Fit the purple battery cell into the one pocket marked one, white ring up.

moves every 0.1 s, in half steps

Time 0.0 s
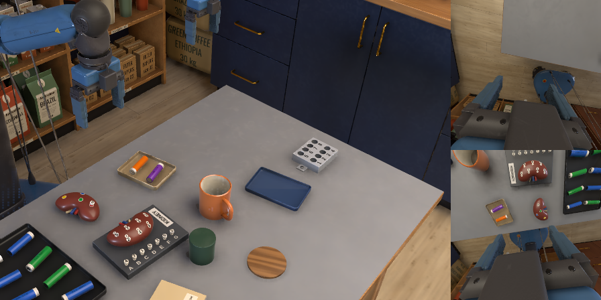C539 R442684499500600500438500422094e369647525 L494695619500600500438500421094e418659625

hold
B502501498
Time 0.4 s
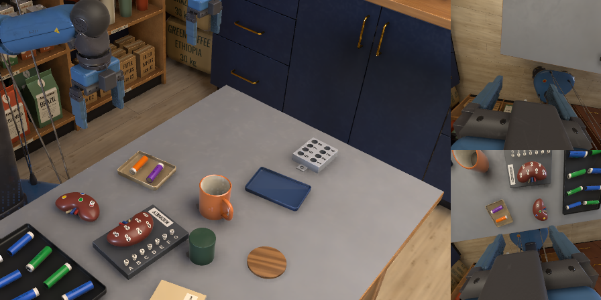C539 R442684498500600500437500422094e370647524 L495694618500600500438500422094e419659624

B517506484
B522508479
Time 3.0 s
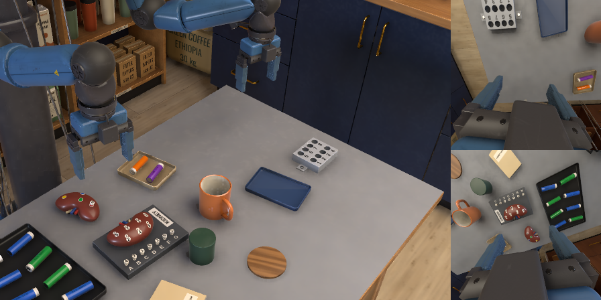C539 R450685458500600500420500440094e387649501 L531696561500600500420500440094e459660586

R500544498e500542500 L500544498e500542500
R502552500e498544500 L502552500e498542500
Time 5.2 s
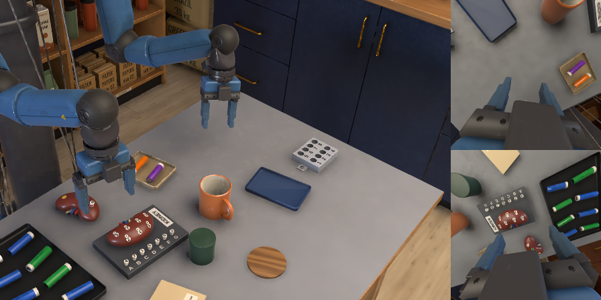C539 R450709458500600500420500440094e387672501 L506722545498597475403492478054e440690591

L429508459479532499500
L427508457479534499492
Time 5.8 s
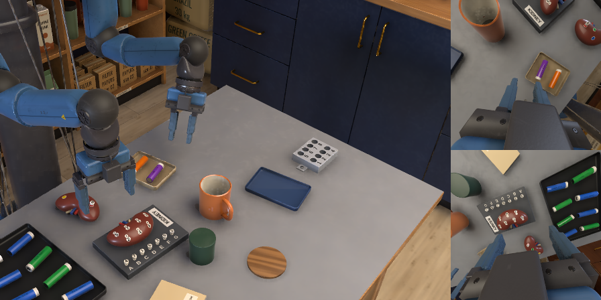C539 R450709458500600500420500440094e387672501 L481725531488589456402495517035e425690599

L430522462479532499500
L435528466479532499500
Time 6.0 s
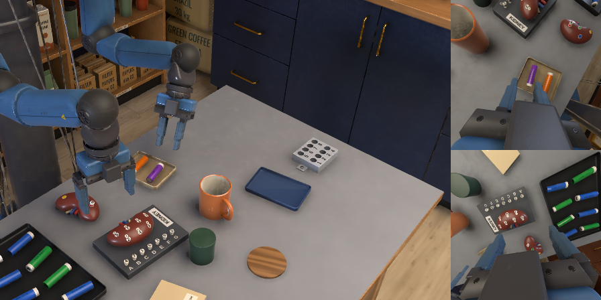C539 R450709458500600500420500440094e387672501 L474728527482586452405497530035e421690602

L451530474484526500500
L472528486487518499500
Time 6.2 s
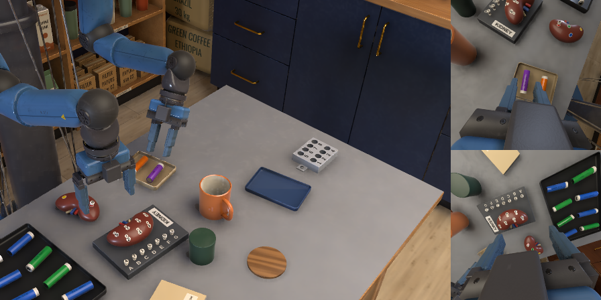C539 R450709458500600500420500440094e387672501 L469731524478583449408499538035e420690604

L488518494
L498506498498502500500
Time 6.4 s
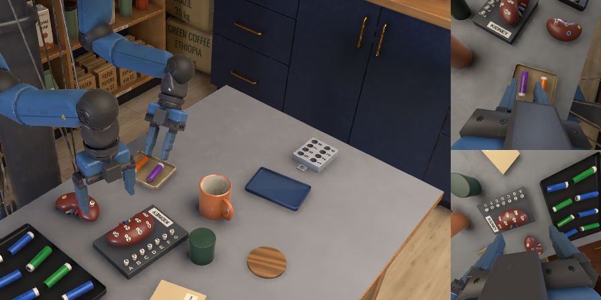C539 R450709458500600500420500440094e387672501 L468733524477582448409500540035e419690604

hold
hold
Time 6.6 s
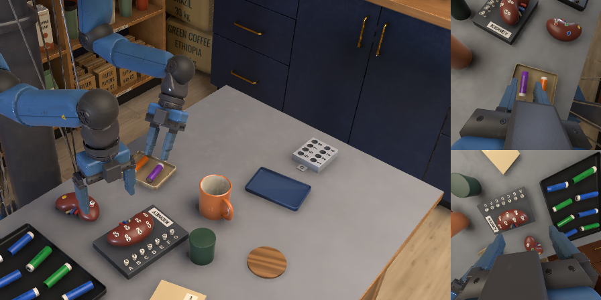C539 R450709458500600500420500440094e387672501 L468733524477582448409500540035e419690604

L502518500500498500500
L502538500500496500500
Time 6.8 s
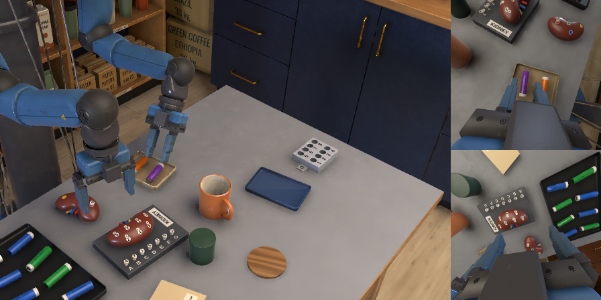C539 R450709458500600500420500440094e387672501 L469736524477582447408500540035e419690604

L502544502
L500540502500498500500
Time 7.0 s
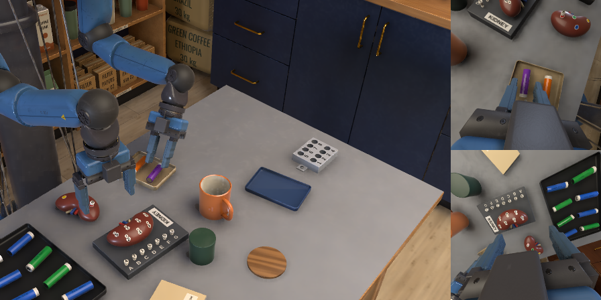C539 R450709458500600500420500440094e387672501 L469740524478582447408500539035e419690604

L500530500
L500520500
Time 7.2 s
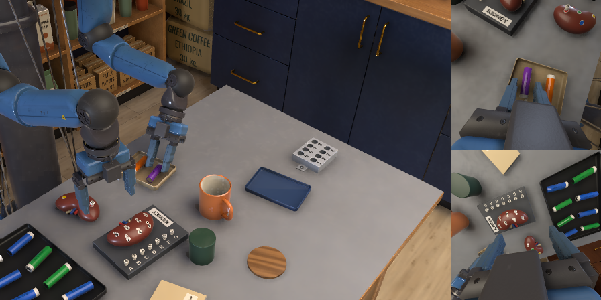C539 R450709458500600500420500440094e387672501 L469744524478582447408500538035e419690604

L500508500
hold
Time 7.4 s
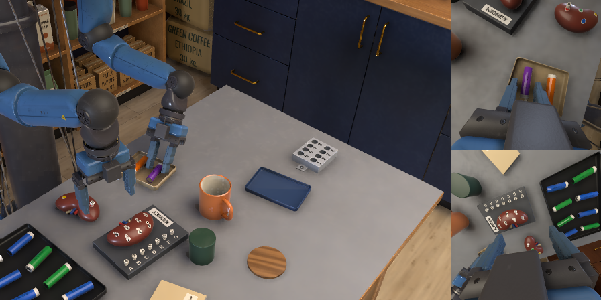C539 R450709458500600500420500440094e387672501 L469744524478582447408500538035e419690604

hold
L500500500500500500465
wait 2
